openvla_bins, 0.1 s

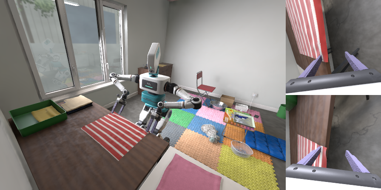R -300 204 1321, -42 90 -15, 45 35 82, 105. L 63 327 1074, -42 89 -15, 45 35 82, 99. Base. Camera 1478, 3 -91 -41

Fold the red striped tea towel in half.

124 127 122 128 128 128 169 124 127 121 128 128 128 168 128 128 128
